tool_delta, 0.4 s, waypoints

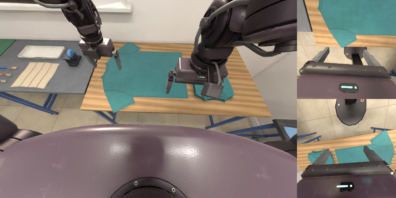R 128 294 173, 0 100 0, -99 0 11, 110. L -195 350 344, 0 100 0, 99 0 -10, 110. Base. Camera 664, 0 90 44, 100 0 0

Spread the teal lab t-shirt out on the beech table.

R470480544500500524485 L488497536500501525485 B500500500
